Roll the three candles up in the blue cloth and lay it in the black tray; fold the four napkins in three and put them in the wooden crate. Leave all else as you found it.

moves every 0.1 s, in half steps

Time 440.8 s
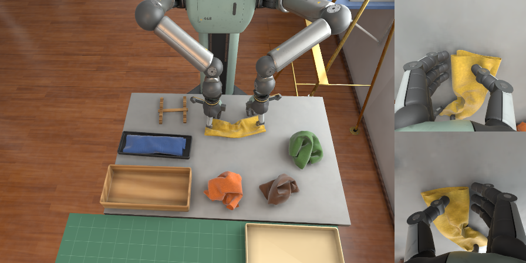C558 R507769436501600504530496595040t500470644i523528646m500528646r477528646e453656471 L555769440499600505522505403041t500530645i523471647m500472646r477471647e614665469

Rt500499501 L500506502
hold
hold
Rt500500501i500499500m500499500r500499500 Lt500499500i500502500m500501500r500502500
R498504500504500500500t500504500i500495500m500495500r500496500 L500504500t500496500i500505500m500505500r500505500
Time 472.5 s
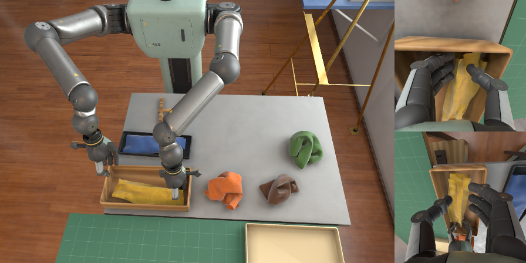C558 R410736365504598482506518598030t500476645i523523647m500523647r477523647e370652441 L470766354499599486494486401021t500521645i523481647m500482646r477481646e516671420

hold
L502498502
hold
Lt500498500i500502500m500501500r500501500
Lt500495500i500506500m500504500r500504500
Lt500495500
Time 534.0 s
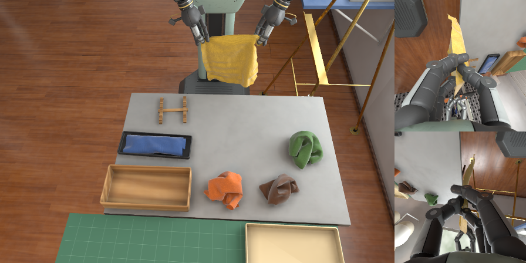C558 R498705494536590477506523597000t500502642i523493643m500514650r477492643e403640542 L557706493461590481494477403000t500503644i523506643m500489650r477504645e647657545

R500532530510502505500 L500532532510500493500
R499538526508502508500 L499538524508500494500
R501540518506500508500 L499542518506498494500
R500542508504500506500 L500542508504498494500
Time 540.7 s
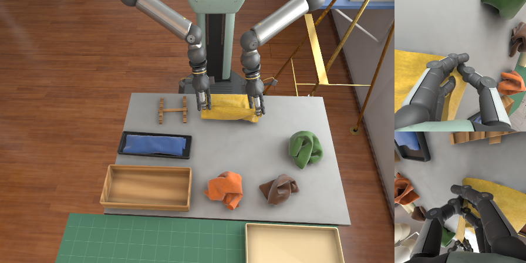C558 R499757447511585448506551586000t500502642i523493643m500514650r477492643e432660512 L556758440518584449495449414000t500503644i523506643m500489650r477505644e602665504

R505506526494500500500 L501504522494496494500
R503504518496500500500 L501504516496498496500
hold
R500500504 L500498504
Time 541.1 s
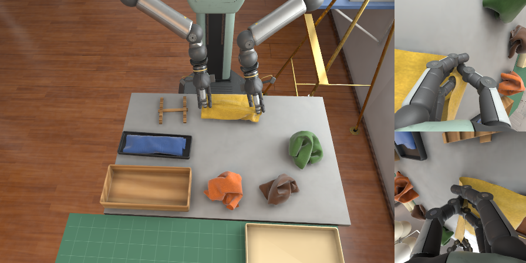C558 R499758450511584446506554584000t500502642i523493643m500514650r477492643e432660512 L556759442521582447495447415000t500502644i523506643m500489650r477506644e601666504

hold
L500498502
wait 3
R500498502 L502500502
hold
hold
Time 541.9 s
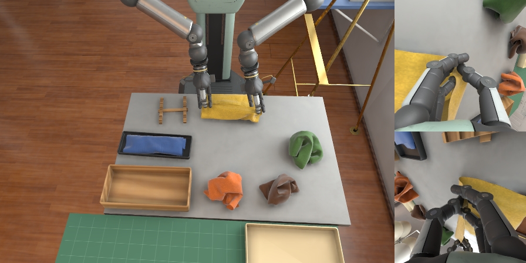C558 R500758450511584446506553584000t500502642i523493643m500514650r477492643e432660512 L556759442521582447495447415000t500502644i523506643m500489650r477506644e601666504

R500498502
hold
R500500504498500500500 L500500506498500500500
R501504512496500502500 L503502512496502502500
R503510520492500502500 L503508518492502504500
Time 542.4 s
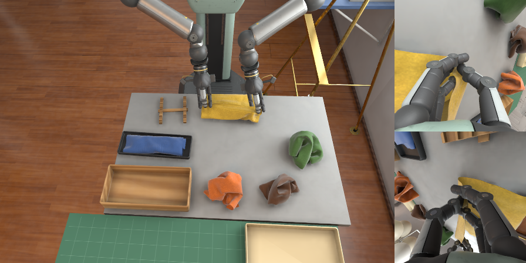C558 R500759451510583445505555583000t500502642i523493643m500514650r477492643e432660512 L556760444520582446495445416000t500502644i523506643m500489650r477506644e602666504

R506514528490500503500 L505512524490502505500
R504516530488502503500 L508514528488504505500
R504516532488502505500 L506514528488504505500
R504514528490500503500 L505514526490502505500
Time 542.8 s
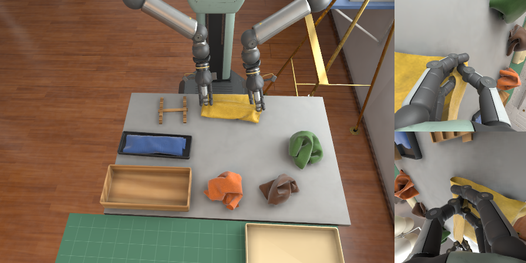C558 R501762457507578438505562578000t500502642i523493643m500514650r477492643e435662511 L557763449516577439495439421000t500502644i523506643m500489650r477506644e607668505

R501512522492500502500 L505510520492502504500
R501508514494500502500 L503506514494502502500
R500502508
hold
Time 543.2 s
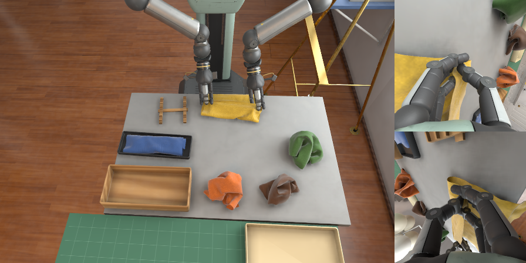C558 R501764459507576435504565576000t500502642i523493643m500514650r477492643e437663510 L558764451514575436496436423000t500502644i523506643m500488650r477506644e610670506

L498498502
hold
R498500504498502500500 L500500506498504504500
R498500508494504502500 L505504514494508508500
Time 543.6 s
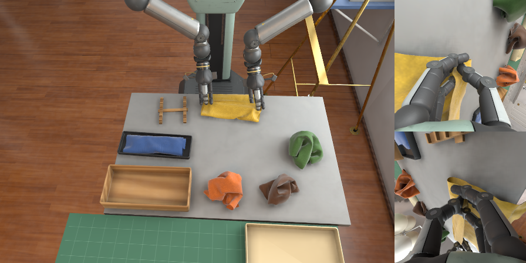C558 R501764459506575434505565576000t500502642i523493643m500514650r477492643e437663510 L558765452511575435495435424000t500502644i523506643m500488650r477506644e611670507

R500500508 L507504518495508510500
L505500512496504506500
R498500502
hold
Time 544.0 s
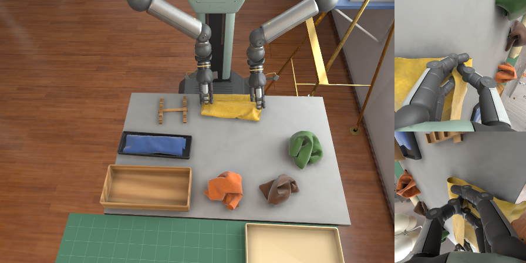C558 R501764460505574433505566575000t500502642i523493643m500514650r477492643e439663509 L559765454506574433496433426000t500502644i523506643m500488650r477506644e617671509

L498498500
hold
Rt500509495r500501500 Lt500487492m500518492r500502499
Rt500500498i500507502m500487494r500508502 Lt500495496i500493502m500511495r500494501
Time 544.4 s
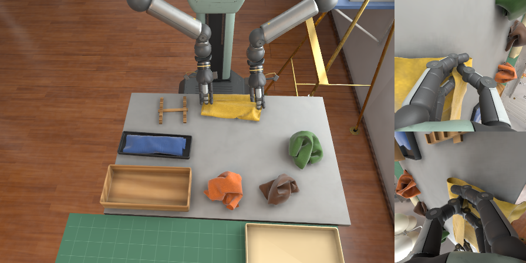C558 R501764460505574433505566575000t500502642i523493643m500514650r477492643e439663509 L559765453506574433496433426000t500502644i523506643m500488650r477505644e617671509

Rt500486502i500518504m500498496r500520504 Lt500510499i500482503m500499496r500483502
Rt500477503i500520503m500505496r500523503 Lt500518501i500477503m500492497r500482502
Rt500476503i500518502m500507497 Lt500520502m500491498r500480502
Ri500513501r500513501 Li500488501
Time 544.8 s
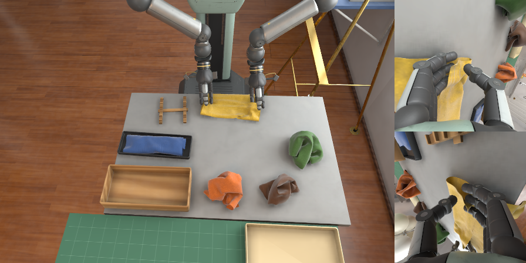C558 R501764460505574433505566575018t500482645i523514646m500518647r477514646e439663509 L559765453507574433496433426018t500518645i523484646m500482647r477485646e617671509

Rt500492501m500504500 Lt500507501
Rt500498500m500501500 Lt500502500m500499500
Ri500502500
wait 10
L498496502
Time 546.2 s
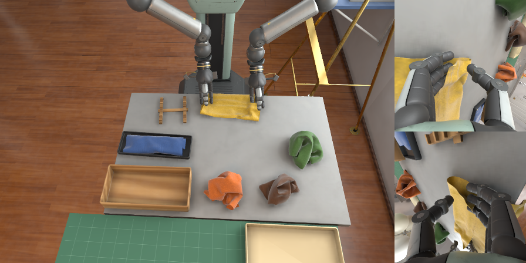C558 R501764460505574433505566575025t500478645i523520647m500520647r477520647e439663509 L559765453506574433496433426024t500522645i523480646m500480647r477480647e617671509

hold
L498498502
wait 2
R498498508 L500498506500502500500
R499496514498500500500 L501496514500502502500
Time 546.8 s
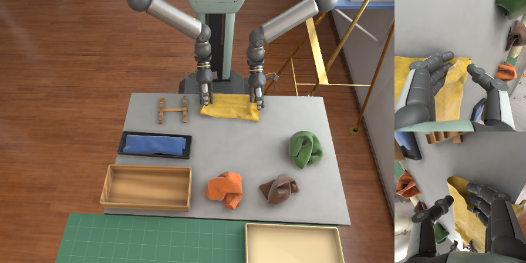C558 R501764460505574433505566575025t500478645i523520647m500520647r477520647e439663509 L558765453506574433496433426024t500522645i523480646m500480647r477480647e617671509

R501494522 L503494524500504504500
R502492530 L506492530500504504500
R500490536e512488501 L508492536500506506500
R500488540i500501500 L508490540502508508500
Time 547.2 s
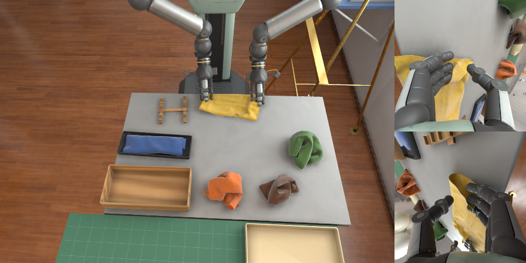C558 R501763466505574433505567574025t500478645i523520647m500520647r477520647e441661509 L560764459501574433495433426024t500522645i523480646m500480647r477480647e623671513

R500484542504498498500t500498500i500502500m500501500r500502500 L510484541504508508500t500502500i500499500m500499500r500498500
R498478538506498496500t500499500i500501500r500501500 L510480539507508510500t500501500i500500501m500500499r500500499e548494541
R494478536508498496500t500497500i500502500m500502500r500503500 L508478536509508510500t500503500i500497500m500498500r500498500
R494478534508496496500t500499500i500501500m500501500r500501500 L510476535509508510500t500501500i500499500m500499500r500500501
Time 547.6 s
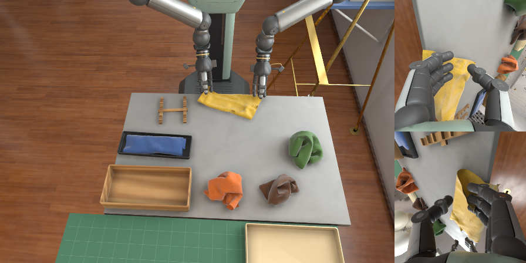C558 R501759474508576436505564577027t500477645i523521647m500521647r477521647e439658511 L562760468492577437495436423026t500523645i523479647m500479646r477479646e634670522

R494474530510496495500t500497500i500503500m500503500r500503500 L514474533511508511500t500503500i500497500m500497500r500497500
R492472529514496493500t500499500i500501500m500501500r500501500 L516474531515508511500t500500499i500500499m500499500r500499500
R489472525516496491500t500497500i500503500m500503500r500503500 L516474527517508511500t500503500i500497500m500497500r500497500
R487476521514496493500t500499500i500501500m500501500r500501500 L513474521515508509500t500501500i500499500m500499500r500499500
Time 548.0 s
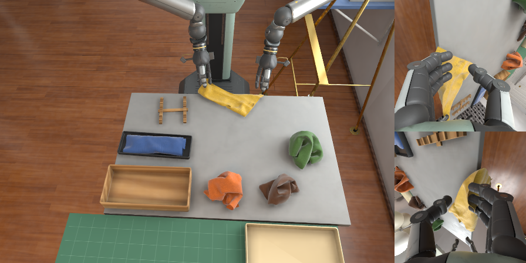C558 R500754480513581443505557582031t500475645i523523647m500524647r477523647e429654516 L565755474482582445495444418030t500525645i523477646m500477647r477477647e645671535

R489478515512496493500t500498500i500502500m500502500r500502500 L511478517512506507500t500503500i500497500m500497500r500497500
R493484510510496495500 L509486514510504505500t500502500m500498500r500498500
R494490506 L504490508506504504500
R498494504 L500494504502502502500
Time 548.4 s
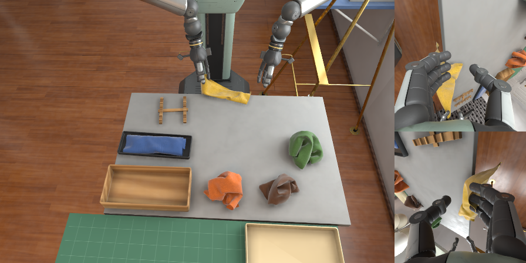C558 R498751483517584449505551586035t500473645i523525647m500525647r477525647e421653519 L567752477477585452494449414034t500527645i523475646m500475647r477475647e650672541

hold
hold
hold
hold
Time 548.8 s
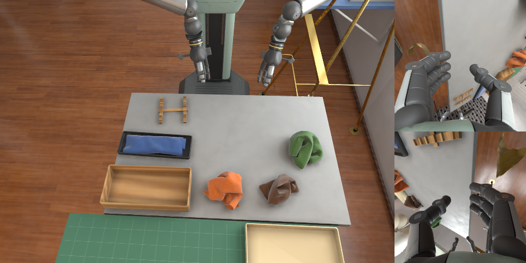C558 R498750483517584449505551586035t500473645i523525647m500525647r477525647e422653519 L567752477476584452494450414035t500527645i523474646m500475647r477475647e650672542

hold
R496500502
hold
hold
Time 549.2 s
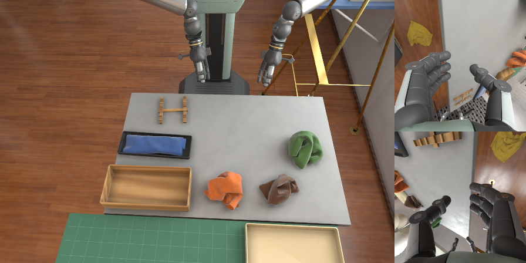C558 R498751483517584449505551586035t500473645i523525647m500525647r477525647e421653519 L567752477476584452494450414035t500527645i523474646m500474647r477475647e650672542

hold
hold
hold
hold
hold
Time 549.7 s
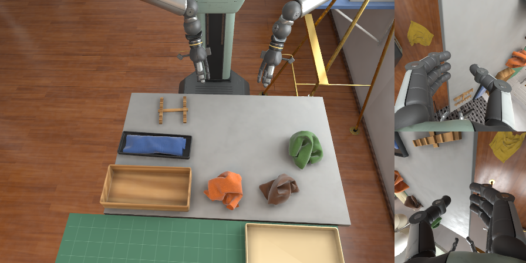C558 R498751483517584449505551586035t500473645i523525647m500525647r477525647e421653519 L567752477476585452494450414035t500527645i523474646m500474647r477475647e650672542

B499499500
B496493500
R498498502 B490482500
R494498504500500498500 B482470500
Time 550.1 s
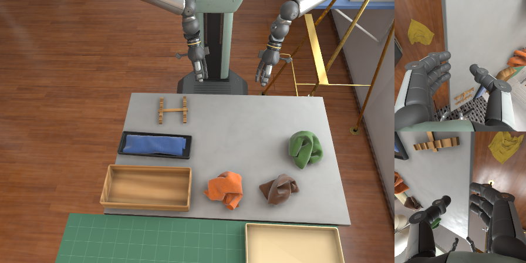C558 R494751485517585449505551586035t500473645i523525647m500525647r477525647e418653522 L564752479476585452495450414035t500527645i523474646m500474647r477475647e646672544

B476460500
B472453500
B469448500
B469448500
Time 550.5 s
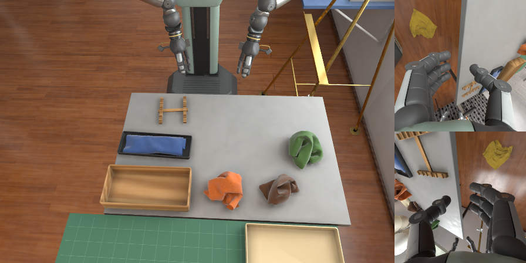C558 R473751500518584449505551586035t500473645i523525647m500525647r477525647e398653535 L542751494476584452494449414035t500527645i523474646m500474647r477475647e627672556

B471450500
B473454500
B477461500
B482471500
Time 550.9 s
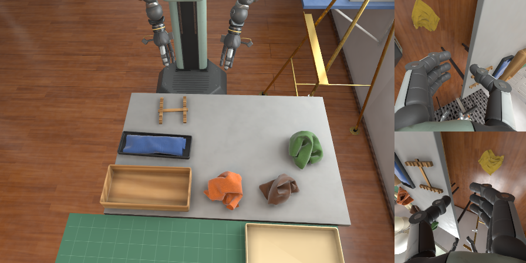C558 R454750512518584449505551586035t500473645i523525647m500525647r477525647e379653547 L524751506477585452494449414035t500527645i523474646m500474647r477475647e608672569

B489481500
hold
hold
hold
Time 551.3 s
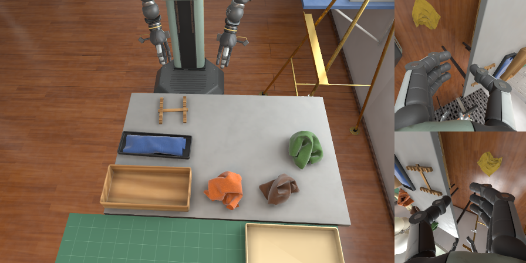C558 R452751513518584449505550586035t500473645i523525647m500525647r477525647e374654550 L521752507476585452494450414035t500527645i523474646m500474647r477475647e603672572

hold
L496494506500500500500
hold
hold
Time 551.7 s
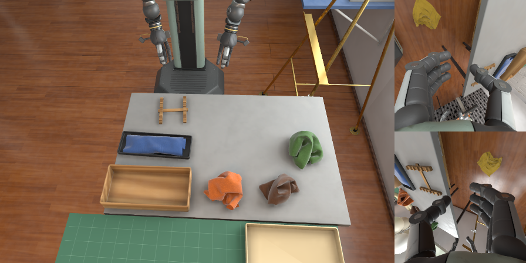C558 R452750514518584449505551586035t500473645i523525647m500525647r477525647e375653550 L521751508476585452494450414035t500527645i523474646m500474647r477475647e604672572

hold
hold
hold
hold
R498502502 L498502502
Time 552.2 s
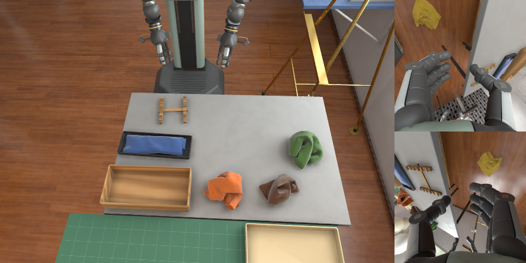C558 R452751514518584449505551586035t500473645i523525647m500525647r477525647e375653550 L521752508476585452494450414035t500527645i523474646m500474647r477475647e604672572

R498508502e500512500 L498508502e498510498
R498516502e500520500 L498516502e498518498
R500522502e498526500 L498520502e500524498
R500526502e498530500 L498526502e500530498
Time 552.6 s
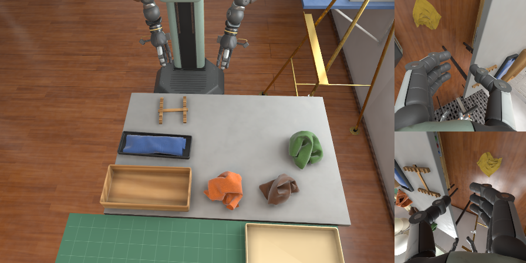C558 R452754514518584449505551586035t500473645i523525647m500525647r477525647e375657550 L521755508476585452494450414035t500527645i523474646m500474647r477475647e604675572

R498534502e500538500 L500534502e500536498
R498540502e500542500 L500538502e500540498
R498546502e500548498 L498544502e498544498
R498550502e500552496 L498550502e498548496
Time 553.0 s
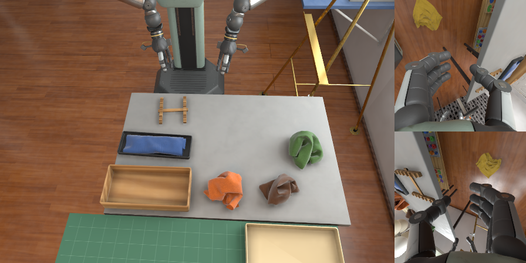C558 R452763514518584449505551586035t500473645i523525647m500525647r477525647e375666550 L521764508476585452495450414035t500527645i523474646m500474647r477475647e604684572

R498548502e500550496 L498550502e498546496
R500542502e500544498 L500542500e500542498
R500536502e500542500 L500536502e498540498
R498540502e498544500 L498538502e498542498
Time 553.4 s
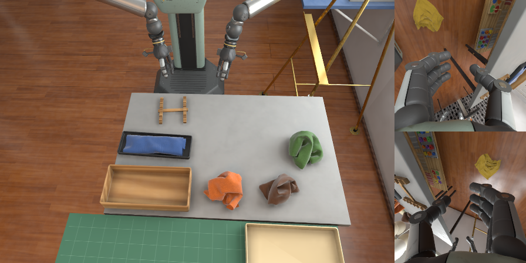C558 R452773514518584449505551586035t500473645i523525647m500525647r477525647e375676550 L521774508476585452495450414035t500527645i523474646m500474647r477475647e604694572

R498542500e498546500 L498540502e498542498
R498542500e500546500 L498542502e498544498
R500540502e500544500 L498540502e500544498
R500542504e500546498 L500542502e500544498
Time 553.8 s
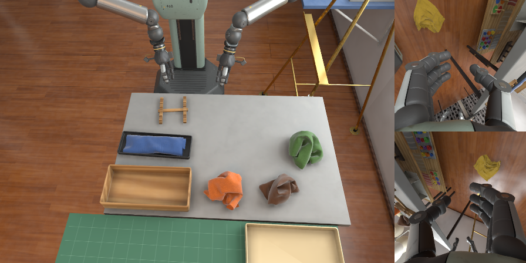C558 R452783514518584449505551586035t500473645i523525647m500525647r477525647e375685550 L521784508476585452494450414035t500527645i523474646m500474647r477475647e604703572

R500540502e500544498 L500540502e500542498
R498538502e498540500 L498536500e498540498
R498540502e498542500 L498540500e498540498
R498540502e498544500 L498540502e498542498
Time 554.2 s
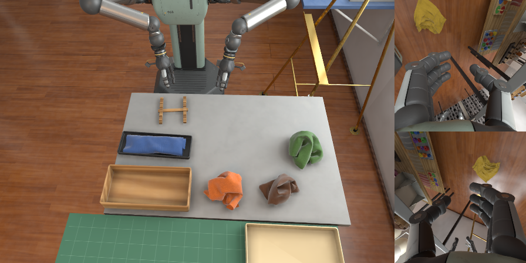C558 R452792514518584449505551586035t500473645i523525647m500525647r477525647e375694550 L521793508476585452495450414035t500527645i523474646m500474647r477475647e604712572

R500542500e500546498 L500542502e500544498
R500540500e500544498 L500540502e500542498
R498540502e500542500 L500538502e498540498
R498538502e498540502 L498536502e498540498
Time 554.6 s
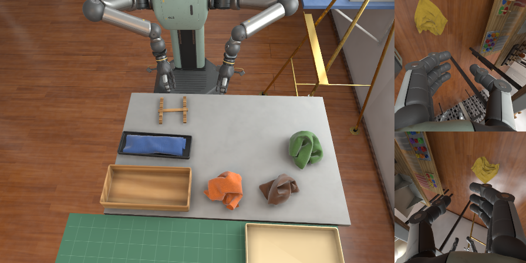C558 R452801514518584449505551586035t500473645i523525647m500525647r477525647e375703550 L521802508476585452495450414035t500527645i523474646m500474647r477475647e604721572

R498540502e498544500 L498540502e498544498
R500540502e500544498 L498540500e498542498
R500538502e500542500 L500538500e498540498
R500540502e500544500 L500540502e498542498
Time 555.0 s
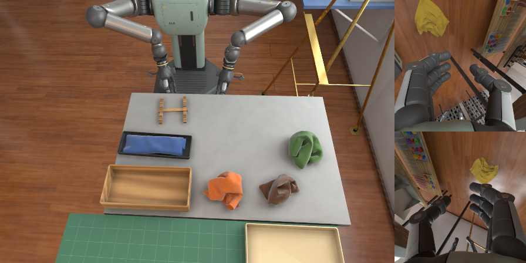C558 R452810514518584449505551586035t500473645i523525647m500525647r477525647e375712550 L521811508476585452495450414035t500527645i523474646m500474647r477475647e604730572

R498544502e498548498 L498544502e500546498
R498542500e498544498 L498542502e500542498
R498538500e500540500 L500536502e500538498
R500534502e500538500 L500534502e498538498
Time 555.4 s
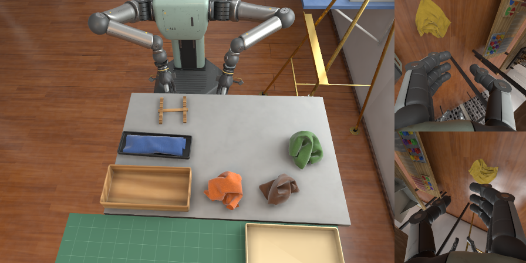C558 R452819514518584449505551586035t500473645i523525647m500525647r477525647e375722550 L521820508476585452494450414035t500527645i523474646m500474647r477475647e604740572

R500536502e500540500 L498536500e498538498
R500540502e500542500 L498538500e498540498
R498542502e500546500 L500542502e500544498
R498540502e498544500 L500540502e500544498
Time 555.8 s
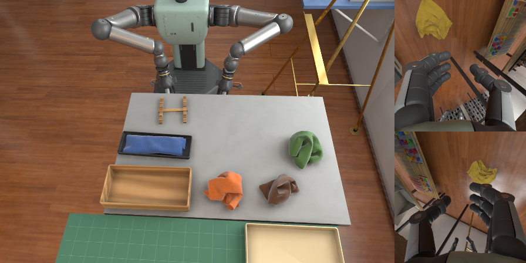C558 R452828514518584449505551586035t500473645i523525647m500525647r477525647e375730550 L521829508476585452495450414035t500527645i523474646m500474647r477475647e604748572

R498540500e498544500 L498540502e500542498
R500540500e500542500 L498538500e498540498
R500540502e500544500 L498540500e498542498
R500542502e500546500 L500542502e500546498
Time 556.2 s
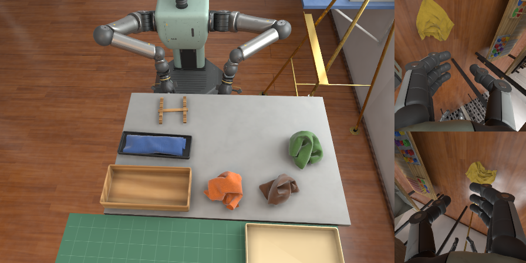C558 R452837514518584449505551586035t500473645i523525647m500525647r477525647e375740550 L521838508476585452495450414035t500527645i523474646m500474647r477475647e603758572

R498544502e498546498 L500542502e500546498
R498540502e500544498 L500540502e500540498
R500534500e500538500 L498534500e498536498
R500530500e498536504 L498528502e498536500
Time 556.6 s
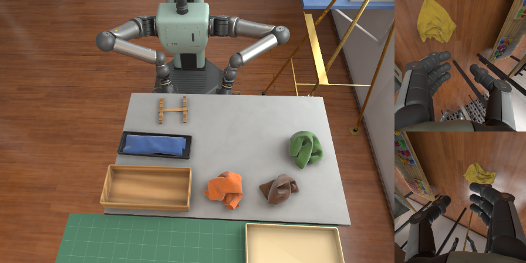C558 R452846514518584449505551586035t500473645i523525647m500525647r477525647e375749550 L521847508476585452495450414035t500527645i523474646m500474647r477475647e604767572

R500524502e498532504 L500524502e500532500
R498516502e498522502 L500516500e500522500
R498510502e500514500 L500510500e500512498
R498506500e500508498 Le498506498
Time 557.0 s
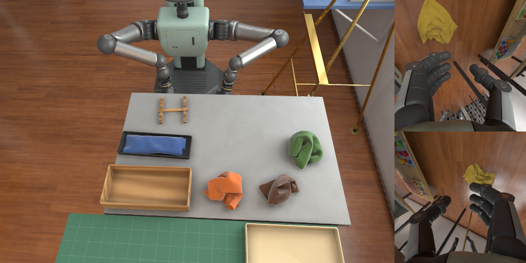C558 R452850514518584449505551586035t500473645i523525647m500525647r477525647e374753550 L521851508476585452495450414035t500527645i523474646m500474647r477475647e604772572

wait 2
R500500502
hold
L498500502
L494512502
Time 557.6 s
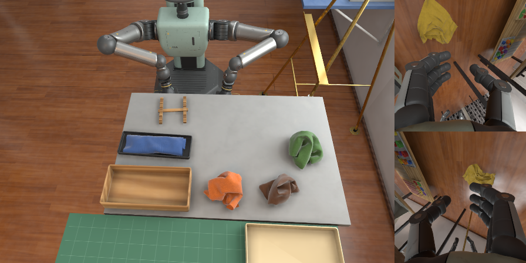C558 R452850514518584449505551586035t500473645i523525647m500525647r477525647e375753550 L521851508476585452495450414035t500527645i523474646m500474647r477475647e604772572

L490526505502500498500t500501500r500499500
L486544507506500498500
L482556507506498498500i500499500m500499500
L480570509508498496500
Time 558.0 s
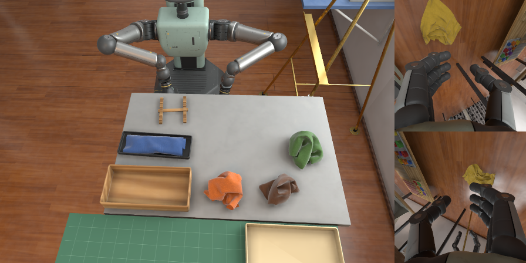C558 R452850514518584449505551586035t500473645i523525647m500525647r477525647e375753550 L519860509478586455494453412036t500528645i523474646m500474647r477474647e600774567

L477576511508498496500t500501500r500499500e465514450
L477580511508498496500m500499500
L476578509508498496500t500501500i500499500m500499500
L477578511508500498500
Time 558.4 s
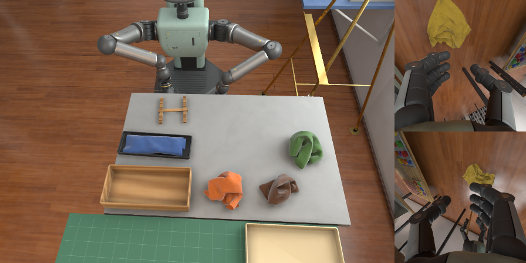C558 R452850514518584449505551586035t500473645i523525647m500525647r477525647e374754551 L514878511481590461494459409037t500528645i523473646m500473647r477473647e592779555

L477580511508500498500t500501500i500499500m500499500r500499500
L476580509508498496500i500499500e453538453
L474578509508498496500t500501500i500499500m500499500r500499500
L472578510506498498500t500501500m500499500e460558470
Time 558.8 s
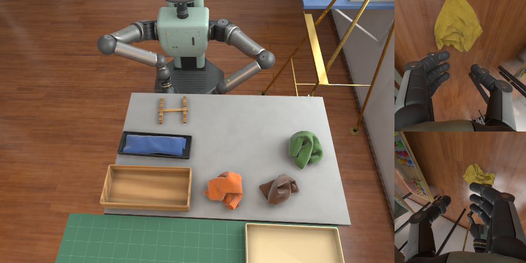C558 R452850514518584449505551586035t500473645i523525647m500525647r477525647e375753550 L508896513484593466494465406039t500529645i523472646m500472647r477472647e583787546

L474578509504500498500t500501500i500499500m500499500r500499500e465568480
L472576510504500498500t500501500m500499500
L472576508504500498500t500501500i500499500m500499500r500499500
L472578508504500498500t500501500i500499500m500499500r500499500
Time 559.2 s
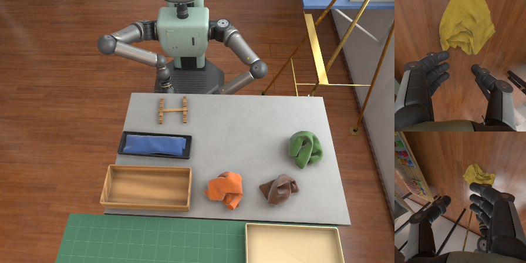C558 R452851514518584449505551586035t500473645i523525647m500525647r477525647e375754550 L502913515486594470494469405041t500530645i523472646m500471647r477472647e575800541

L471578510504498498500t500501500i500499500m500499500r500499500
L471578510504498496500t500501500i500499500m500499500r500499500
L472576508504500496500t500501500i500499500m500499500r500499500
L474570507t500501500i500499500m500499500e450546493
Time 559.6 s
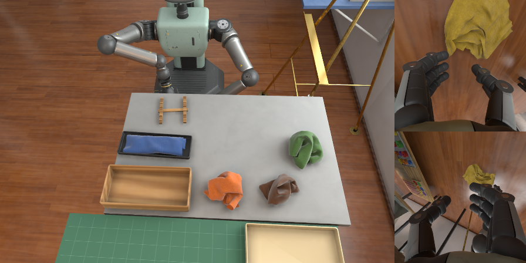C558 R452851514518584449505551586035t500473645i523525647m500525647r477525647e375754550 L496931517488596473494472404042t500531645i523471646m500471647r477471647e564813539

L476562507502500498500t500501500
L482548505
L486536503502500500500
L492518502
